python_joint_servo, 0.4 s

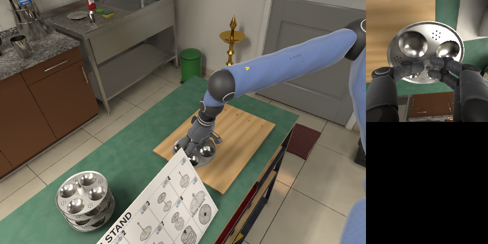R joints 124 41 -113 121 -69 8 72, 714 -159 131, 25 10 -96, -15 99 6, 9, tips 0 -17 158, 15 15 161, -15 13 159. Torso joints 570. Base. Camera 175 240 894, 62 -40 -68, -58 -81 -4
arm.servo_j([2.157, 0.712, -1.971, 2.116, -1.199, 0.135, 1.253])
arm.gripper.move(0.009)
arm.move_thumb(0.000, -0.017, 0.158)
arm.move_index(0.015, 0.015, 0.161)
arm.move_middle(-0.015, 0.013, 0.159)
torso.move(0.570)
base.move(0.000, 0.000, 0.000)

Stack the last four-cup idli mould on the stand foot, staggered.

arm.servo_j([2.145, 0.577, -1.921, 1.957, -1.143, 0.256, 0.979])
arm.gripper.move(0.000)
arm.move_thumb(0.000, -0.003, 0.150)
arm.move_index(0.015, 0.001, 0.153)
arm.move_middle(-0.015, 0.004, 0.154)
torso.move(0.571)
